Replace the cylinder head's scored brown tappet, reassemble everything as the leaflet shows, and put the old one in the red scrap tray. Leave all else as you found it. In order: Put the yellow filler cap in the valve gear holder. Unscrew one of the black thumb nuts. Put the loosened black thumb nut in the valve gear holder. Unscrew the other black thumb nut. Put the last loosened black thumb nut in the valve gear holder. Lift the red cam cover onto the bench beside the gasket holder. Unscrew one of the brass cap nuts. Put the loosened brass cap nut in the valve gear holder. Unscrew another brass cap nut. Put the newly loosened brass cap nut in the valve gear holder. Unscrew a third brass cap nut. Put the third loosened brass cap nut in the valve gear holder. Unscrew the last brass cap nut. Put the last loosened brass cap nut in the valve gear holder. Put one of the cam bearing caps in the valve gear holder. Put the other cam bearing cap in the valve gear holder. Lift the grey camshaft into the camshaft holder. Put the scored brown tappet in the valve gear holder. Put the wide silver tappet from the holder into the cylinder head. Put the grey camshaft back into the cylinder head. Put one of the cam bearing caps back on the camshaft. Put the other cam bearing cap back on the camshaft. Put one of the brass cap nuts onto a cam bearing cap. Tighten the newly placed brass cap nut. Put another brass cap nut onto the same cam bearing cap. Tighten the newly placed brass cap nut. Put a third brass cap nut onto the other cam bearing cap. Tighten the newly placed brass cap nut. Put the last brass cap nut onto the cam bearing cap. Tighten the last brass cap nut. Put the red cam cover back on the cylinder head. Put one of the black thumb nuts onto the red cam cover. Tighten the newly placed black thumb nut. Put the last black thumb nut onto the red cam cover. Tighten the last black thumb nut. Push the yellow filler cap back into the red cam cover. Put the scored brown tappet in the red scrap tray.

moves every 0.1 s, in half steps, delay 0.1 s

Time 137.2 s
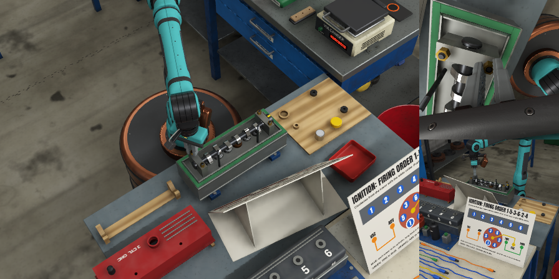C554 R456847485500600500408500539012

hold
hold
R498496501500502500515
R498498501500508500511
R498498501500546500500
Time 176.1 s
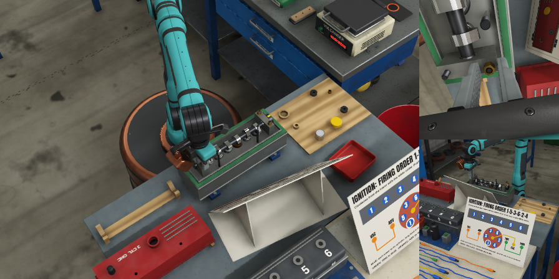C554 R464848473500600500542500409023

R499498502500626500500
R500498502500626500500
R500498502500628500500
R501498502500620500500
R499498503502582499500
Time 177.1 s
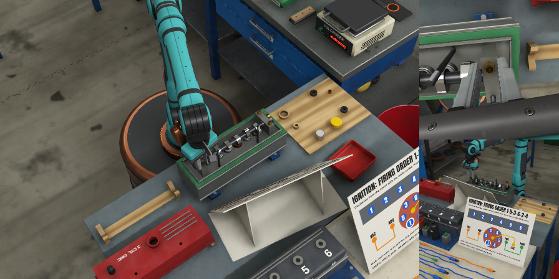C554 R464848473500600500425500434019

hold
R500496503500492500500
R500496503500456500500
R500496503500414500500
R500496503500384500500
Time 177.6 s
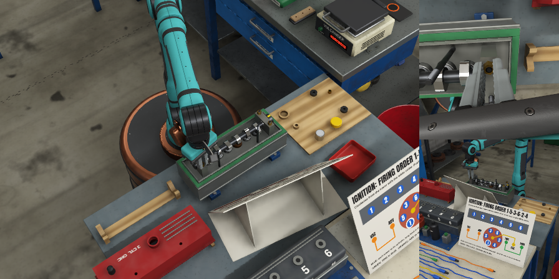C554 R464848473500600500431500427012

R501496502500374500500
R502496504498374501500
R501496504498374500500
R502496504500374500500
R501496504500372500500
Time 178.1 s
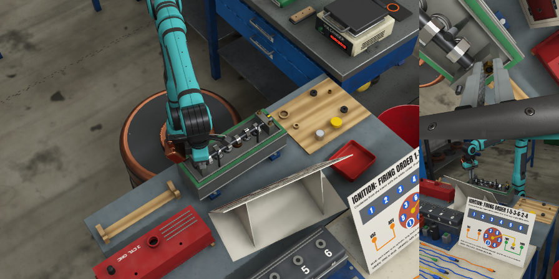C554 R464848473500600500520500402012

R501496503500372500500
R501496503500372500500
R501496504500374500500
R500496504499374498500
R501494504499374498500
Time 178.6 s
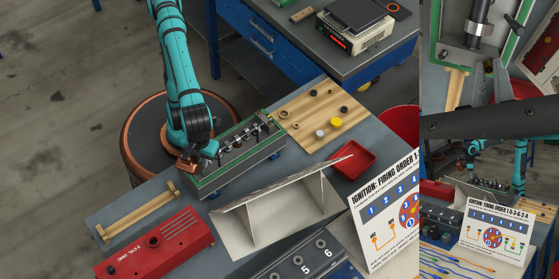C554 R464847473499600500594501465012

R501494504500374500500
R500494504500374500500
R501494504500372500500
R501494503500372500500
R500494503502372501500
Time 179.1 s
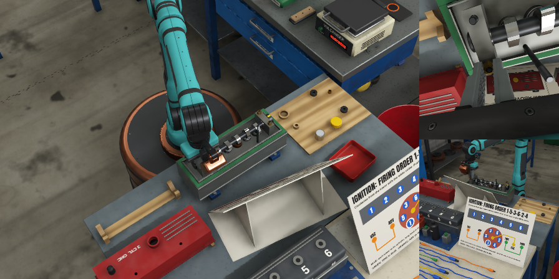C554 R464847473500600499573501568012

R500494503502374499500
R500494504502374499500
R501494504500374500500
R500494504500374500500
R500494504500374500500
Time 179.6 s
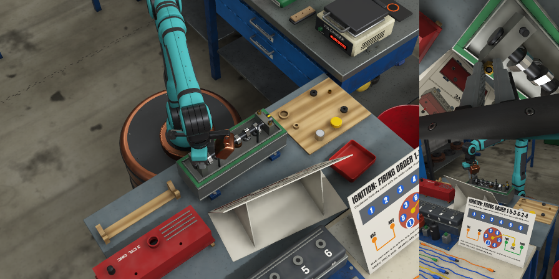C554 R464847473500600500492500600012

R501494502500372500500
R501494503500372500500
R500494503502380501500
R500494503501418502500
hold
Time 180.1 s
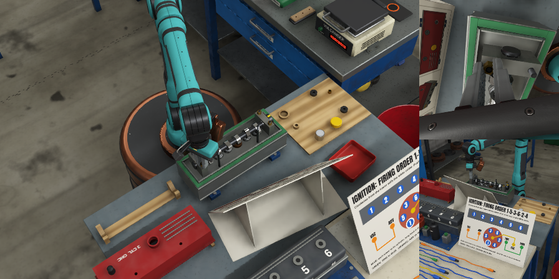C554 R464847473500600500412500547012

R501494502500490500500
hold
hold
R501496504500500500514
R501496504500508500511
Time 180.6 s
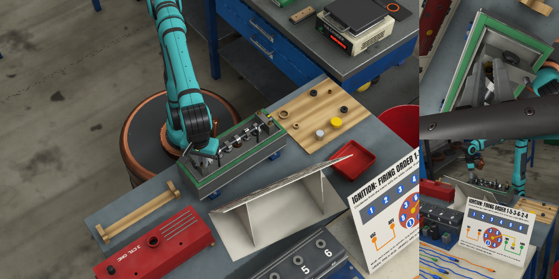C554 R464847473500600500405500531016

R501498502500544500500
R499500503500586500500
R499500503500616500500
R499498503500626500500
R500498503500628500500
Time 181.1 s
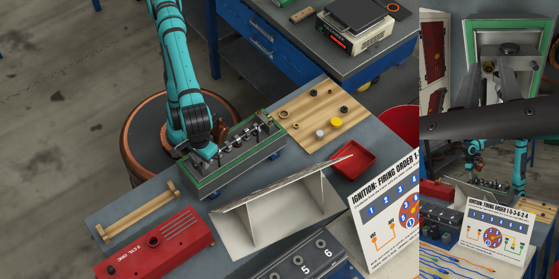C554 R464847473500600500434500576023

R499498502500626500500
R499498502498626499500
R500496502498626500500
R500496504498628500500
R500498502500628500500
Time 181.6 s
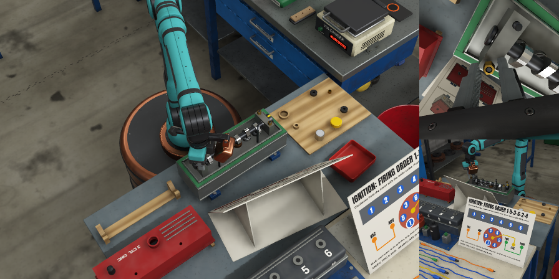C554 R464847473500600500538500592023

R501498502500628500500
R499498503500626500500
R500498503500626500500
R500498504500626500500
R499498502500626500500
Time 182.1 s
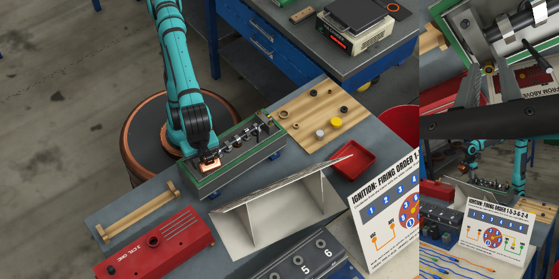C554 R464847473500600500596500527023

R500498502500626502500
R500498502500628502500
R500498502500628500500
R501496502498628501500
R500496503498626501500
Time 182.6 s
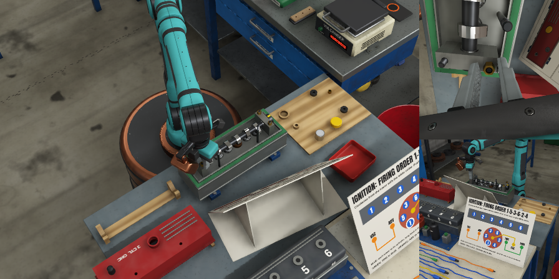C554 R464847473500600500574500433023

R500498503500626500500
R501498503500626500500
R499498502500626500500
R500498502500626500500
R500498502500628500500
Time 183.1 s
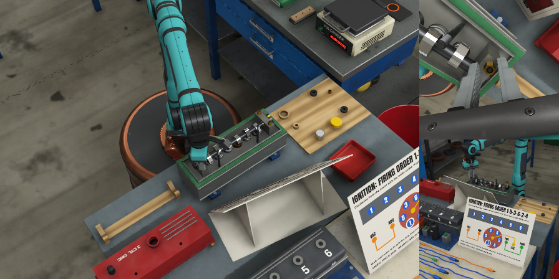C554 R464847473500600500473500404023

R501498502500620500500
R499498503500582500500
R500498503500540500500
hold
R500496503500500500477
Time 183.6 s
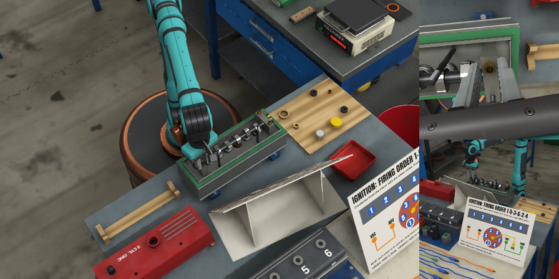C554 R464847473500600500425500434023

hold
hold
hold
R500496503500492500500
R500496503500458500500
R500496503500416500500
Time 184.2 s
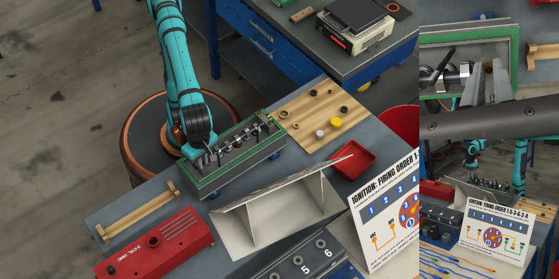C554 R464847473500600500426500432012

R500496503500388500500
R501496504500380500500
R502496504500378500500
R501496504500378500500
R500496504500378500500
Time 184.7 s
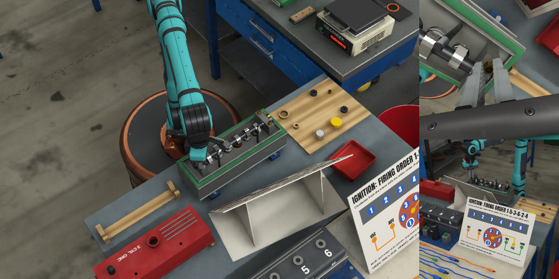C554 R464847473500600500497500400012

R501496504500378500500
R501496503500378500500
R501496503500378500500
R500496503500378500500
R501496504500378500500
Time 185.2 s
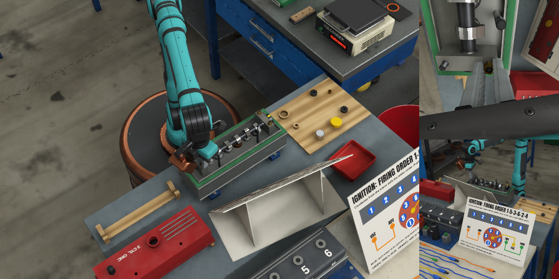C554 R464847473500600500581500441012

R502496504500378500500
R501494504500378500500
R500494504500378500500
R501494504500378500500
R501494503500378500500
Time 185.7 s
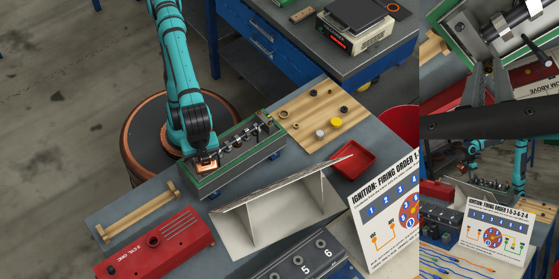C554 R464847473500600500594500533012

R501494503500378500500
R500494503500378500500
R500494503500378500500
R502494504500378500500
R501494504500378500500
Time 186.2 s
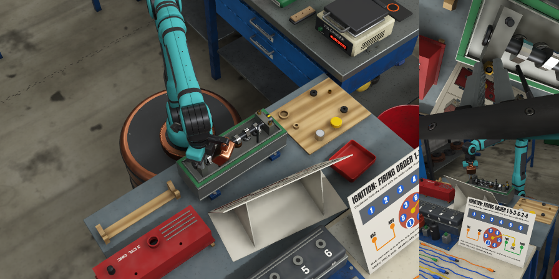C554 R464847473500600499517501599012

R500494504500378500500
R501494504500386500500
R501496503502422501500
R501498503502462501500
hold
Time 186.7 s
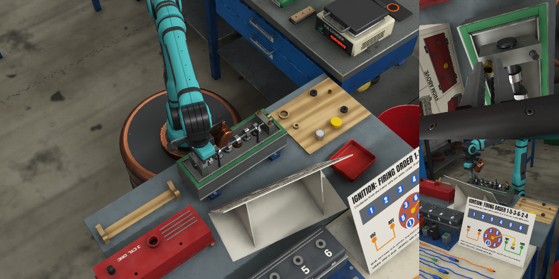C554 R464847473500600500442501581012

hold
hold
R500480503
R500460503500504500500
R507436511500514500500
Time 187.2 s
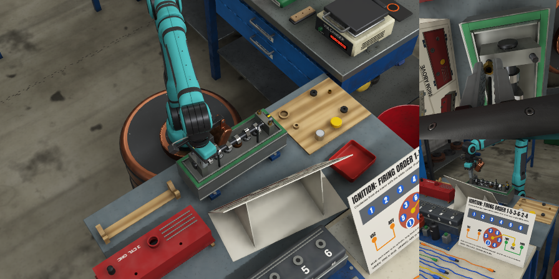C554 R464844473500600500439500579012

R518426519500528500500
R539426539500538500500
R557434555500544500500
R577452574500542500500
R588470585500540500500
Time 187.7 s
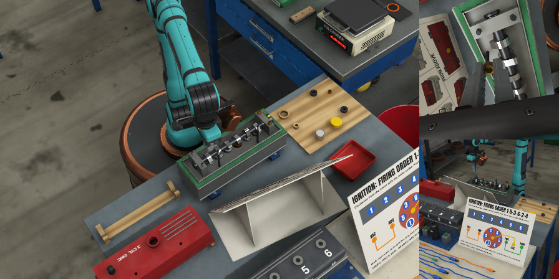C554 R474829482499600500463500593012

R595486592501538498500
R598496591501536498500
R598506592501532498500
R598512591500530498500
R595518591500528498500
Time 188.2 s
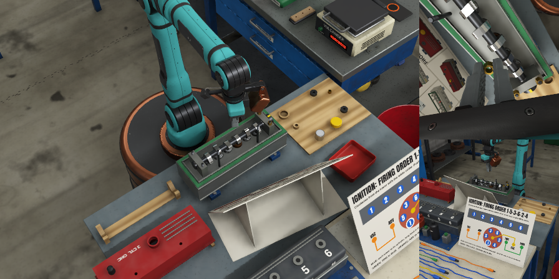C554 R494828500499600500487500599012

R595520590500528498500
R595524592500526498500
R595528591500526498500
R595532591502526498500
R594534590502526498500
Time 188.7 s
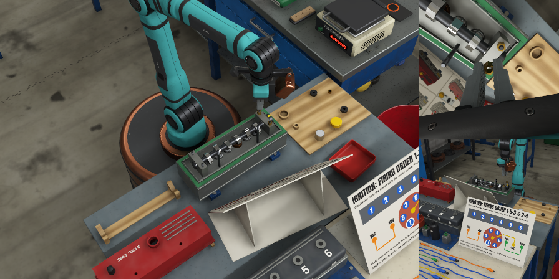C554 R516833520499600499509501600012

R594536588502526498500
R595538589502524498500
R593542588502524498500
R593544587501526498500
R593546586501526498500
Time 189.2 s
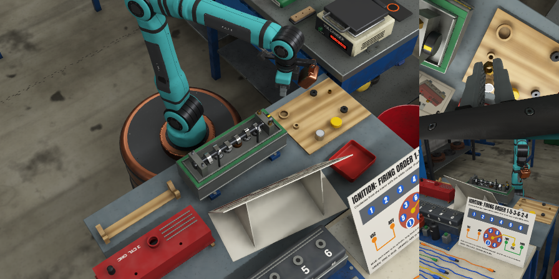C554 R537842540499600500529501596012

R591546586501526497500
R590550586500528500500
R588552587500530500500
R589556584502530499500
R587560582501532497500
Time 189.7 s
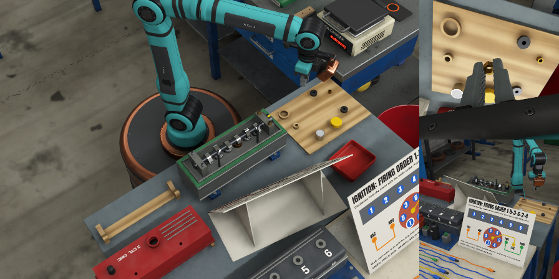C554 R560855561499600499551501586012

R585564580501536497500
R580568576501538497500
R570568565502540499500
R556566552502542499500
R535554533501536499500
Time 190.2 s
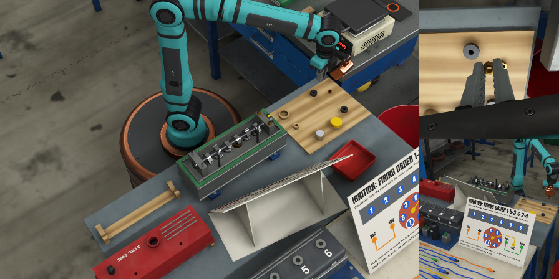C554 R576868576499600499572501569012

R517538517501526499500
R502520507
hold
hold
hold
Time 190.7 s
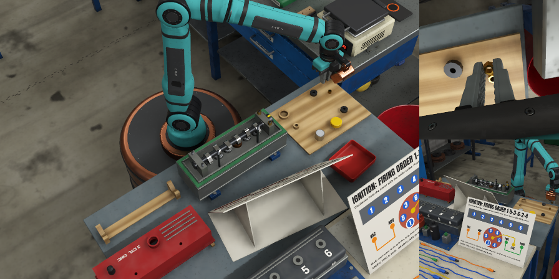C554 R580875579500600500582500557012

hold
hold
R497496498
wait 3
R497512500
R497524500
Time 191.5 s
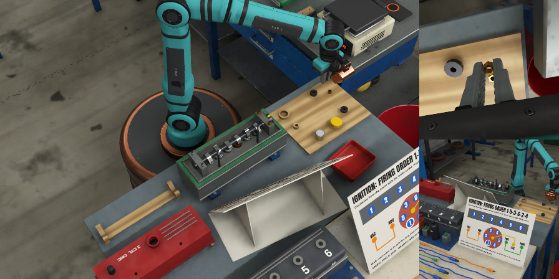C554 R579875579500600500582500558012

R497534500
R498534499
R497528500
R497520500
R497508500
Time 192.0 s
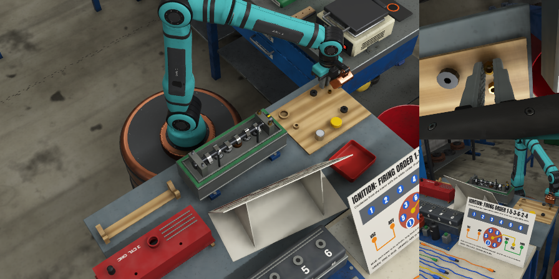C554 R579883579500600500582500558012

hold
hold
R497498500
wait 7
R497498500500500500514
R497498500500500500512
hold
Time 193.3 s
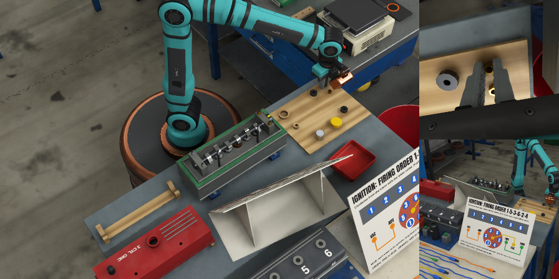C554 R579883579500600500582500558022

hold
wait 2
R497482500500504500500
R497468498500508500500
R493456495500520500500
R488454492500532500500
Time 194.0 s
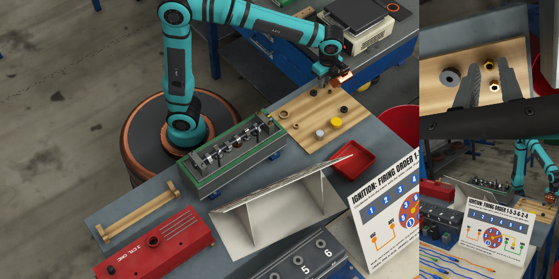C554 R579880579500600500584500555024

R481452486500542500500
R472448480500546500500
R464446473500546500500
R457444467500546500500
R451444461498546499500
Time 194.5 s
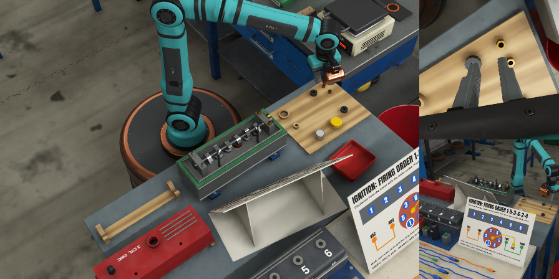C554 R574869574500600500597500524024

R444444455498546500504
R438444451500544500500
R435444448500544502497
R431444445500546502500
R429446443498546500500
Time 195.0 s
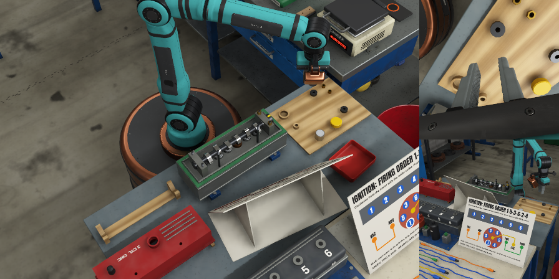C554 R561857564500600500599500488025

R426446441498546500500
R424448440498544500500
R424452438501544502500
R424456437500544500500
R424458439500546500500
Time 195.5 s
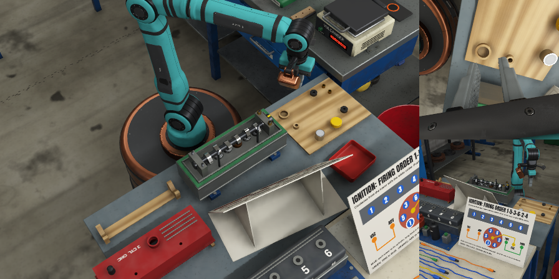C554 R545845550500600500589500454025

R424462439498546501500
R428466442499546503500
R430470443498544501500
R435476446499544501500
R438480449499546501500
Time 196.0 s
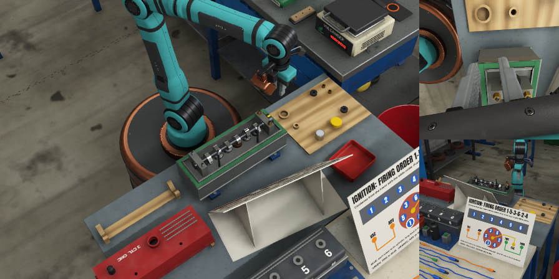C554 R529838536501600501566500425025

R445488454499546502500
R449494459499546502500
R456500464499544502500
R464506470499544502500
R471514477499544502500
